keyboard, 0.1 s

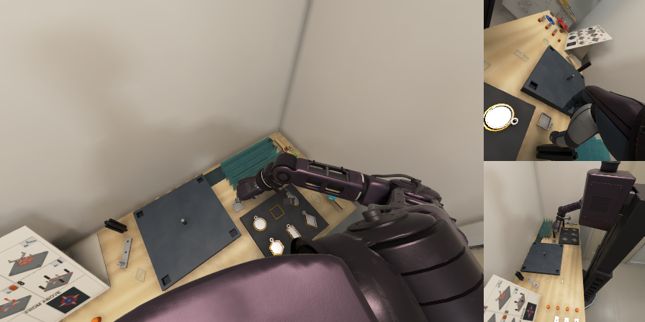R 16 601 228, -3 99 13, -96 0 -27, 23, tips 12 14 104, 12 64 105, 5 36 62, -8 34 55, -18 33 50. Base. Camera 1554, 0 85 53, 100 0 0

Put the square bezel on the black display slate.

> a15 f9 w7 q3 x1
